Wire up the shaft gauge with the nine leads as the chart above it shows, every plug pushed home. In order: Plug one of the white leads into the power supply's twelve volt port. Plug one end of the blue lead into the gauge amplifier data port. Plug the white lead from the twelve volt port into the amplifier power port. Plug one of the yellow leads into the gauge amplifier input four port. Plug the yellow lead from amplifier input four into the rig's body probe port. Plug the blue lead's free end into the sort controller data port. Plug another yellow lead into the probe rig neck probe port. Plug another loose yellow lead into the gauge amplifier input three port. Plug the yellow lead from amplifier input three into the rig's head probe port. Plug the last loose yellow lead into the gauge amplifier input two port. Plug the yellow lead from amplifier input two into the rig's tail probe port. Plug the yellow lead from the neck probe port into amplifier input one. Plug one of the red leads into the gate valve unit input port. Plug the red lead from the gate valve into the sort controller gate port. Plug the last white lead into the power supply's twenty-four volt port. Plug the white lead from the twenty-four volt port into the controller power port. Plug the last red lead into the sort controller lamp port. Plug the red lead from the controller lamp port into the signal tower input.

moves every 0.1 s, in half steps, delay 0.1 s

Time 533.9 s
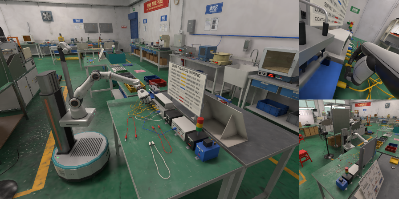C525 R502678589538590480529468410000t525551654i526579656m509564589r485561579l469560572e365604611

hold
hold
R499496498
hold
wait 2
R500498500498494501500t501507497
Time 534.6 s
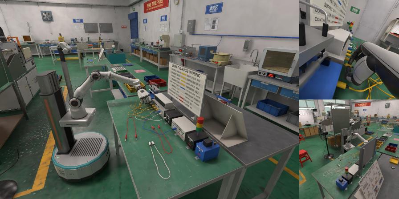C525 R502678589538590480529468410000t525551654i526579656m509564589r485561579l469560572e365604611

R503498501496490502500i501493497
R503498501495488503500
R504498503495488503500t501508497
R504498503t501509496i502491495
R504498504t501510496i502490495
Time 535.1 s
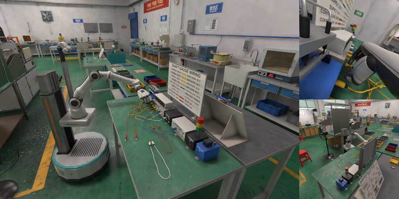C525 R503678589538590480537465414000t525552654i526579657m509564589r485561579l469560572e364603611

Rt502512495i502488494
Rt502513494i502487493
R501500502t503515493i503486492
R501500502
R502500504
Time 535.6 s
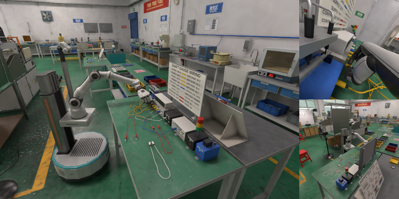C525 R504678589538590480537465414000t525552654i526579657m509564589r485561579l469560572e364604611

R504500504
R506500508
R506500508
R507500510
R509500509500498500500
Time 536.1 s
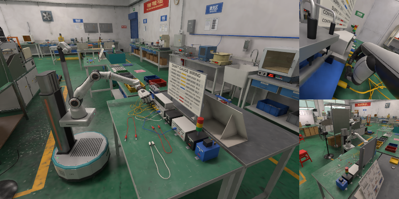C525 R504678590538590480537466414000t524553654i526579657m509564589r485561579l469560572e365604611

R510498511
R511498508
hold
R504500507
hold
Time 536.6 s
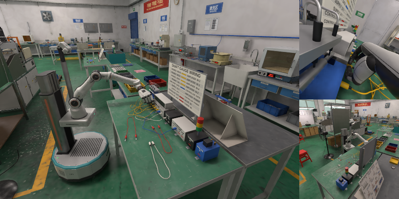C525 R506678590538590481537466414000t523553654i526580657m509564589r485561579l469560572e366605611

hold
R504500509
R506500508t505512494i502486493
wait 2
R499498503i503487493
R495498498500500500500t504509496i502490495
R495498498t501503499i501497499
Rt498500500i499500500
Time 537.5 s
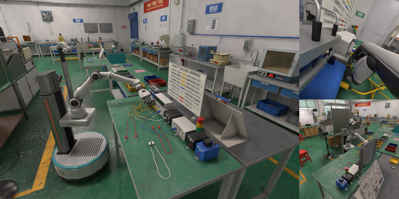C525 R506678590539590481537466414000t524553654i527579657m509564589r485561579l469560572e366605611

Rt498499500i499501500
Rt499498500i499502500
Rt500497499i500502499
Rt500493500i499506499m500499503r500499502l500499502
Rt501494500i499508499m500499508
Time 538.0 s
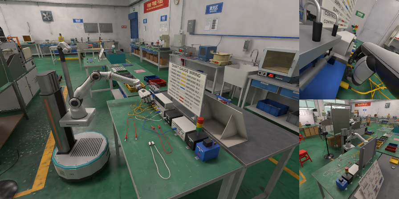C525 R506678590538590481537466414002t523550654i525583657m509564589r485561579l469560572e366605611

Ri499506500m500497511r500497509l501497507
Ri500502500m500498510r500498506l501498504
R497494499m499500508r500497506l501498508
R484478499500496500500m499501505r500498505l501499506
R471460501501492502500l501499506
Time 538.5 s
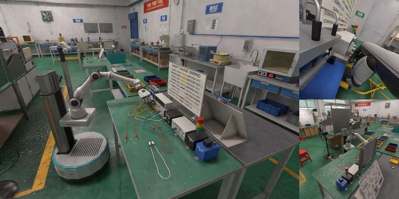C525 R505677590538590481538466414010t524544654i525589656m509561603r486557588l469556580e364603611

R465450502503476501500m500500502r500500503
R465458502505460502500r500501502
R459470503506452504500r500501502
R453482508507452505500r500501502
R452490511507454505500
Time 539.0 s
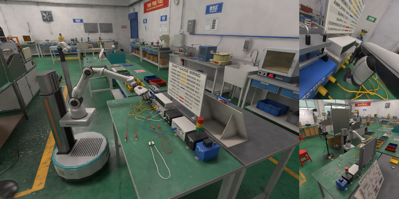C525 R496668592540592496563469429010t524545654i525589656m509561605r486557593l470555584e345590604

R454492510507454505500r500500501
R462494508506462504500
R473496505504474503500
R479500504504480503500
R481498503504480503500
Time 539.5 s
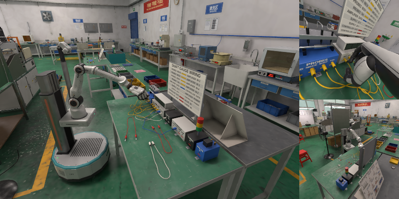C525 R486667596535593512584474453010t524545654i525589656m509561605r486557594l470555584e334586600

R479500504504480503500
R479498504504482503500
R479498504502482504500
R480498505502480504500
R482498504502480504500
